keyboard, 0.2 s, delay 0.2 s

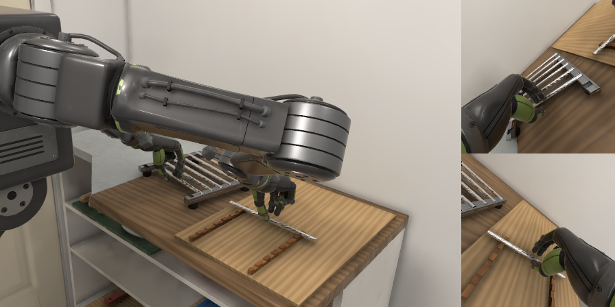R 109 481 863, 11 98 13, 65 -17 74, 14, tips 15 32 124, 24 61 125, 7 61 125, -10 40 66, -22 39 60. L -133 479 1044, 17 97 15, -76 23 -61, 13, tips 15 -32 124, 24 -62 126, 6 -59 125, -10 -41 66, -21 -39 60. Base. Camera 524, 1 37 93, 100 -4 0

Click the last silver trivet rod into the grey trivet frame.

R> f3 w1 x1 L> r7 z6 middle -1 5 -3
